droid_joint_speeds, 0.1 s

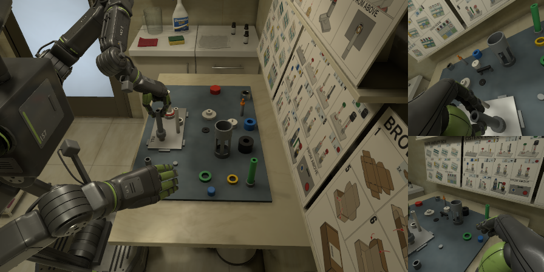R joints 79 80 -65 114 -64 49 -158, 439 -218 182, -7 64 -76, 94 30 16, 96, tips 15 -12 123, 21 106 124, 4 106 125, -13 107 122, -28 104 102. L joints 130 25 -111 122 86 -86 115, 415 88 142, -1 1 -100, -92 -40 0, 12, tips 16 -31 124, 24 -57 126, 6 -58 125, -10 -40 63, -21 -39 57. Torso joints 340. Base. Camera 585 -615 674, -2 74 -67, 100 2 0

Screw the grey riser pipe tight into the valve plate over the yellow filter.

[-0.01, 0.01, 0.00, 0.00, 0.01, -0.01, -0.02, 0.00, 0.000, 0.000, 0.000, 0.000, 0.000, 0.000, 0.000, 0.000, 0.000, 0.000, 0.000, 0.000, 0.000, 0.000, 0.000, -0.15, 0.74, 0.08, 0.28, -0.36, 1.00, -1.90, 1.00, 0.000, 0.000, 0.000, 0.000, 0.000, 0.000, 0.000, 0.000, 0.000, 0.000, 0.000, 0.000, 0.000, 0.000, 0.000, 0.005, 0.000, 0.000, 0.00]
